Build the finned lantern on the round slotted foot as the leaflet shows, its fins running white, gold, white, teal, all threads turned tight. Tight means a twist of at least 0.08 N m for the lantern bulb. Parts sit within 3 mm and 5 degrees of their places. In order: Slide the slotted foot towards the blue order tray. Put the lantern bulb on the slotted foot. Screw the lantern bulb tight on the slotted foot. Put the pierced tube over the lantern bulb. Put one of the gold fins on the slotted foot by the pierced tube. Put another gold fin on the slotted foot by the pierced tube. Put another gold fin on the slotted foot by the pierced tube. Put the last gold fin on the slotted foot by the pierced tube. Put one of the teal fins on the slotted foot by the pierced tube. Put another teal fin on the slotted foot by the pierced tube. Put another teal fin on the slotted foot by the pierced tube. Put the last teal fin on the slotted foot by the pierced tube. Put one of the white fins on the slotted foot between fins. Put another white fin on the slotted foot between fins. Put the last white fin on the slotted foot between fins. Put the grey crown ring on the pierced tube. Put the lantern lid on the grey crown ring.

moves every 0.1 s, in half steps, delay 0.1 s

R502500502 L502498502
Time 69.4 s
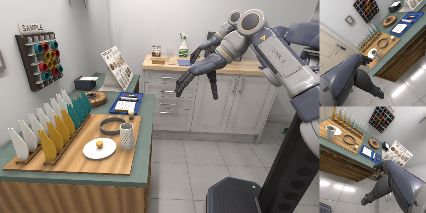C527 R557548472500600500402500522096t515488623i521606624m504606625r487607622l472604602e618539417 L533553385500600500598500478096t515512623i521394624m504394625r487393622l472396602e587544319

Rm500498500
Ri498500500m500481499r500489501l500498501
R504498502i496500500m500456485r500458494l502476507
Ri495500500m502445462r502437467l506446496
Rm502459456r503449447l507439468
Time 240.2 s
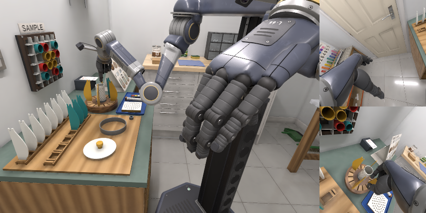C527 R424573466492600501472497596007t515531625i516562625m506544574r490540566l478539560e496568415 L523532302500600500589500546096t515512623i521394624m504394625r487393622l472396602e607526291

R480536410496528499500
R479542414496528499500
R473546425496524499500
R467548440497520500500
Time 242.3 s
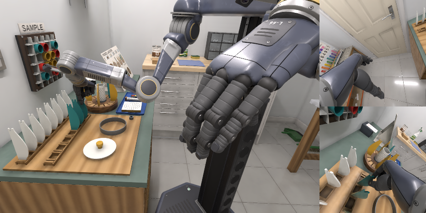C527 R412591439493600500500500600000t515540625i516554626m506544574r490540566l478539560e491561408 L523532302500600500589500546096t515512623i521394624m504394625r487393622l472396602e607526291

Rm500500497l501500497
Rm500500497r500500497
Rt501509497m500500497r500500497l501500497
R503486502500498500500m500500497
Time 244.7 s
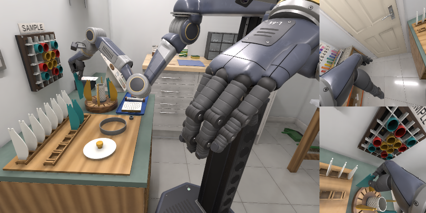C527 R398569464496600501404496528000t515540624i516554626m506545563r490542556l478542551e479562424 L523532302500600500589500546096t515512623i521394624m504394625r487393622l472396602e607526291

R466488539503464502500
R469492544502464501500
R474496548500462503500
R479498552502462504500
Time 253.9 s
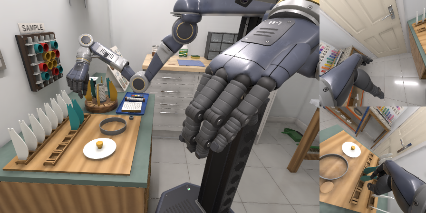C527 R415584431494600500495500400006t515532624i515562626m506544574r490540566l479539560e481569452 L523532302500600500589500546096t515512623i521394624m504394625r487393622l472396602e607526291

R486542465
R479530492
R483514502
hold
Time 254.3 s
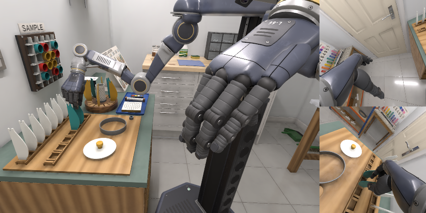C527 R412591427493600500499500400006t515532624i515562626m506544574r490540566l479539560e481569450 L523532302500600500589500546096t515512623i521394624m504394625r487393622l472396602e607526291

R500498503
R502498501
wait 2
Rt500505500i501493500
hold
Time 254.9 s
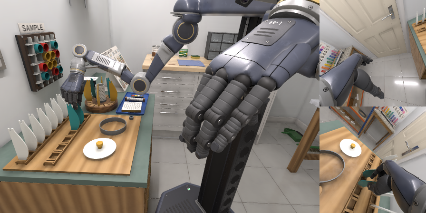C527 R411591427493600500499500400006t515532624i515562626m506544574r490540566l479539560e481569450 L523532302500600500589500546096t515512623i521394624m504394625r487393622l472396602e607526291

Ri501493499
R502498501500498500500t500501500i501494499
Rt501504498i501495498m500500499r500500499l500500499
R502500501500500500500t501508497i501493497m500500497r500500497l500500497
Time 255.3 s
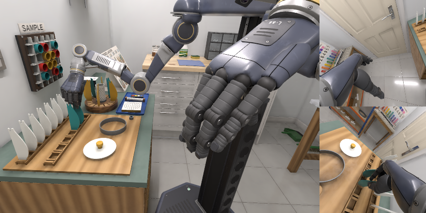C527 R412591427493600500500500400000t515535625i516554625m506544575r490540566l479539560e481569450 L523532302500600500589500546096t515512623i521394624m504394625r487393622l472396602e607526291

Rl501500497
Rt501508498i501495498m500500497r500500497
Rm500500497r500500497l501501497
Rm500500497
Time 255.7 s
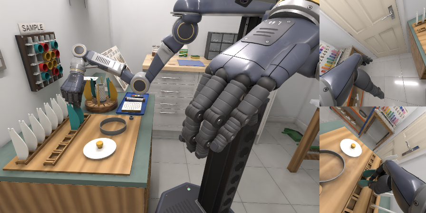C527 R411591427493600500500500400000t515536624i517550624m506545572r490540563l479539557e481569451 L523532302500600500589500546096t515512623i521394624m504394625r487393622l472396602e607526291

Rm500500497r500500497l500500498
Rt500507498m500500497r500500497l500500498
R502482501500502500500m500500497l500500498
R500454503500504500500m500500497r500501498l500501498
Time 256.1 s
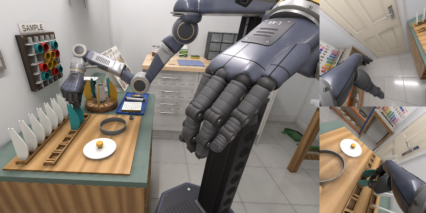C527 R412591427493600500500500400000t515537624i517551624m506545568r490540559l479540553e480569450 L523532302500600500589500546096t515512623i521394624m504394625r487393622l472396602e607526291

R508444516498512499500m500500497r500501498
R525458541496524495500
R536474562496532492500t501506498m500500497r499501499l500501499
R541484573496534492500
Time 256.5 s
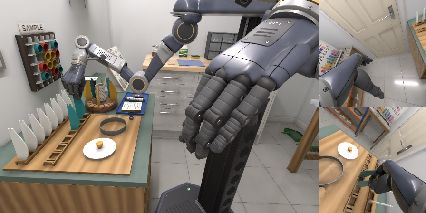C527 R414581431494600499489499401000t515537624i517551624m506545564r490541557l479540552e480568451 L523532302500600500589500546096t515512623i521394624m504394625r487393622l472396602e607526291

R543490577496534495500
R544492578496534495500r500502499
R544492578495534494500e533518530
R544492578495534494500e537516545
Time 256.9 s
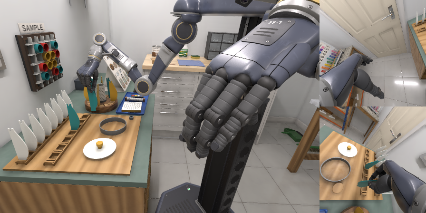C527 R424578449499600496460496408000t515537624i517551624m506545562r490542556l478541551e489574457 L523532302500600500589500546096t515512623i521394624m504394625r487393622l472396602e607526291

R544492578495534494500e539514549
R542492581495534496500e538510546
R525494581495530496500e523502540
R498498576495522496500e500490533
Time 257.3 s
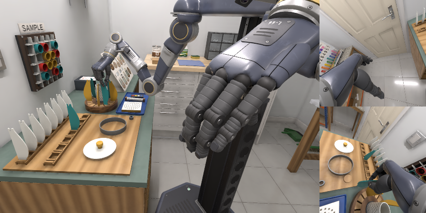C527 R433577467500600492437494422000t515537624i517551624m506545562r490543556l478541551e497576467 L523532302500600500589500546096t515512623i521394624m504394625r487393622l472396602e607526291

R483506560497514498500
R481516536
R487518518
R495508506
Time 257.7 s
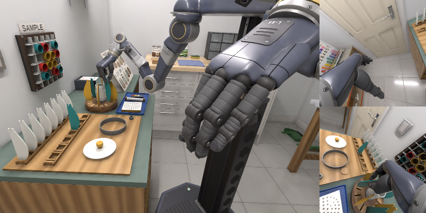C527 R430579477501599490431494428000t515537624i517551624m506545562r490543556l478541551e495574470 L523532302500600500589500546096t515512623i521394624m504394625r487393622l472396602e607526291

R502500501502500501500
hold
hold
R500500500t502506498
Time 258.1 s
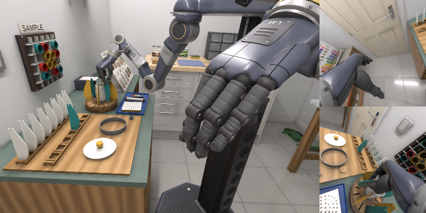C527 R430580478501600491431494428000t515537624i517551624m506545562r490543556l478541551e496574470 L523532302500600500589500546096t515512623i521394624m504394625r487393622l472396602e607526291

hold
R500502500501502498500
R500506500502504497500
R500508500502506494500
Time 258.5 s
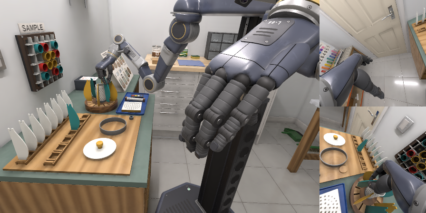C527 R429581478502600491430496429000t515537623i517551624m506545562r490543556l478541551e496575470 L523532302500600500589500546096t515512623i521394624m504394625r487393622l472396602e607526291

R498510499502506494500
R500510500
R502510501
R502508501500502500500
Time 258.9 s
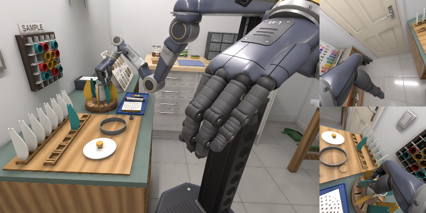C527 R429583477505600492428498431000t515537623i517551624m506545562r490543556l478541551e496575469 L523532302500600500589500546096t515512623i521394624m504394625r487393622l472396602e607526291

R502506501
R498504503500500500500
R495502506
R500500503503500502500
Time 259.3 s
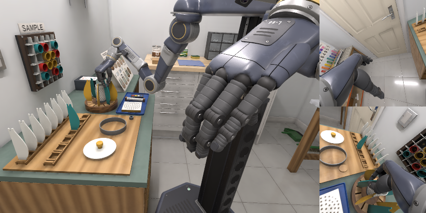C527 R429584478505600492427498431000t515537623i517551624m506545562r490543556l478541551e496575469 L523532302500600500589500546096t515512623i521394624m504394625r487393622l472396602e607526291

R508502496505500506500
R512502494506500509500
R512502494506500509500
R510504493507500508500
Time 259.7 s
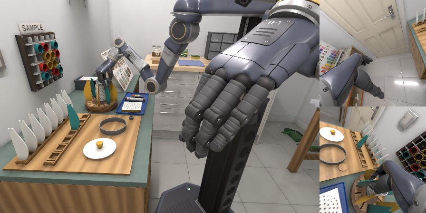C527 R430585477500600496427497431000t515537623i517551624m506545562r490543556l478541551e498576467 L523532302500600500589500546096t515512623i521394624m504394625r487393622l472396602e607526291

R510506493505500506500
R509506494505500506500
R509506494505500506500
R508506496
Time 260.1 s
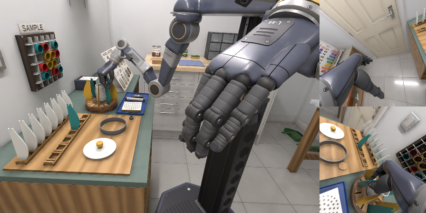C527 R431586476495600501428497431000t515537623i517551624m506545562r490543556l478541551e503579465 L523532302500600500589500546096t515512623i521394624m504394625r487393622l472396602e607526291

R506508499500500503500
R506510499500500503500
R506508499
R502504501
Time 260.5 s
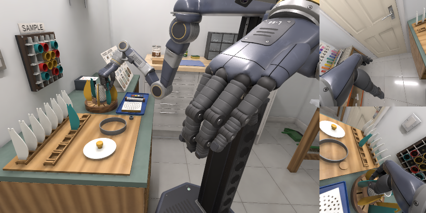C527 R432588475493600502428496431000t515537623i517551624m506545562r490543556l478541551e506580463 L523532302500600500589500546096t515512623i521394624m504394625r487393622l472396602e607526291

hold
hold
R500500503
hold
hold
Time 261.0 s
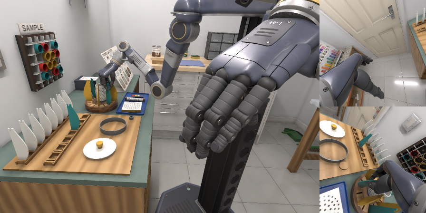C527 R432588475493600502428496431000t515537623i517551624m506545562r490543556l478541551e506580463 L523532302500600500589500546096t515512623i521394624m504394625r487393622l472396602e607526291

R502500501
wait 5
Rt501503499i500497499
R502502501t500501500i500499500
R502504501t500499500i500501500
Rt500497500i500503500
Rt500496500i500504500
hold
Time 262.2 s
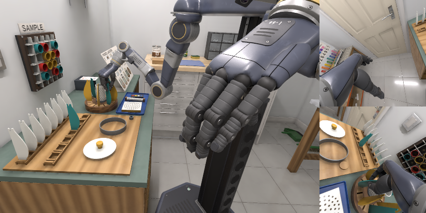C527 R432588475493600502428496431000t515534624i517554624m506545562r490543556l478541551e506580463 L523532302500600500589500546096t515512623i521394624m504394625r487393622l472396602e607526291

Rt500499500
Ri499504500m500499503r500499502l500499501
Ri499505500m500498504r500497503l501498503
R502498501t500499501i499505501m500499507r500498506l500498505
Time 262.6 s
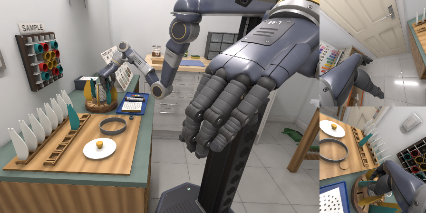C527 R432588475493600502428496431003t515533624i517557624m507544564r490542557l478541552e506580463 L523532302500600500589500546096t515512623i521394624m504394625r487393622l472396602e607526291

Rm500500507
R502500501m500500506l500500503
R509492494
R524474481m499500505r500500501
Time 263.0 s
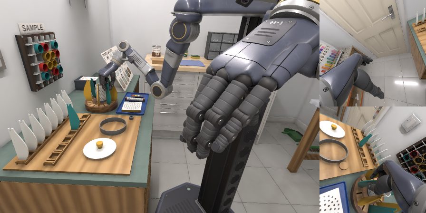C527 R433587474493600502428496431005t515532625i516561626m507543571r490541562l478539557e506580462 L523532302500600500589500546096t515512623i521394624m504394625r487393622l472396602e607526291

R524464458500492500500
R507474430501478498500m500500501r500500502l501500502
R487488413501466498500i499501500m500500501r500500502
R475498409500464497500r500500502
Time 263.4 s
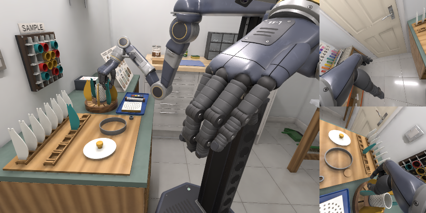C527 R434582460493600502439497421005t515532625i516561626m506543573r490540564l479539558e504580461 L524532302500600500589500546096t515512623i521394624m504394625r487393622l472396602e607526291

R470504413500464497500r500500502l500500501
R469506414498464499500
R471506416500464500500
R471506416500464500500
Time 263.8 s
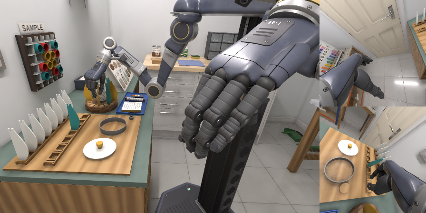C527 R427583441495600501463499407006t515532625i515562626m506543574r490540566l479539559e496577460 L523532302500600500589500546096t515512623i521394624m504394625r487393622l472396602e607526291

R469506414500464500500
R469506414501464498500
R465510419500466500500
R460520430500470500500
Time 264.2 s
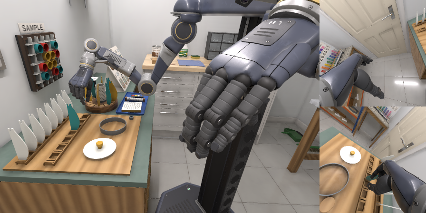C527 R419585421496600500490500401006t515532625i515562626m506543574r490540566l479539559e485571457 L523532302500600500589500546096t515512623i521394624m504394625r487393622l472396602e607526291

R461526451500480500500
R467524478499490502500
R477520498
R489510504
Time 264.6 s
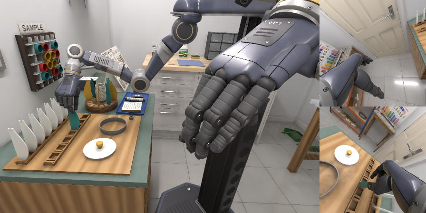C527 R412591414497600500500500400006t515532625i515562626m506543574r490540566l479539559e479567455 L523532302500600500589500546096t515512623i521394624m504394625r487393622l472396602e607526291

hold
hold
hold
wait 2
R500500503
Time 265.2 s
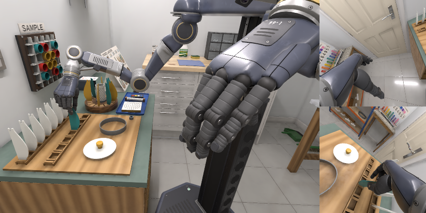C527 R411591415496600500500500400006t515532625i515562626m506543574r490540566l479539559e479567455 L523532302500600500589500546096t515512623i521394624m504394625r487393622l472396602e607526291

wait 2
Rt500504500i500496500
Rt500506500i501495500
Ri501494500
Rt500501500i501494500
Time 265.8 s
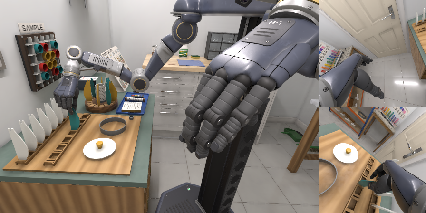C527 R411591415496600500500500400001t515535625i516558626m506543574r490540566l479539559e479567455 L523532302500600500589500546096t515512623i521394624m504394625r487393622l472396602e607526291

Ri500494500
Rt500502499
Rt501508498i501496498m500500499r500500499
Rt501511497i501493497m500500497r500500497l500500497
